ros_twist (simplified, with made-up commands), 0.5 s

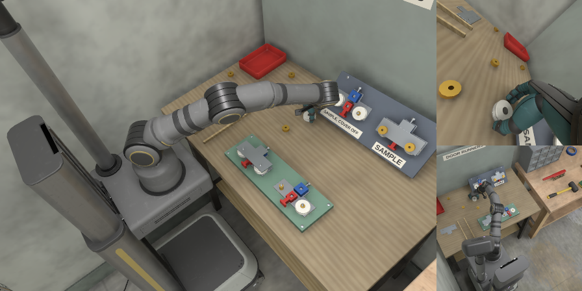R 582 -106 19, 0 0 -100, 50 87 0, 47, tips 13 11 105, 17 71 106, 4 72 105. Base. Camera -17 -661 891, 25 59 -77, 80 -57 -17

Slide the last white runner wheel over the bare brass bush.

twist: {linear: {x: 0.000, y: 0.000, z: 0.000}, angular: {x: 0.00, y: 0.00, z: 0.00}}
gripper: {position: 0.057}
thumb: {thumb_x: -0.002, thumb_y: -0.036, thumb_z: 0.002}
index: {index_x: 0.000, index_y: 0.020, index_z: 0.001}
middle: {middle_x: 0.000, middle_y: 0.012, middle_z: 0.003}
cmd_vel: {linear: {x: 0.000, y: 0.000}, angular: {z: 0.000}}
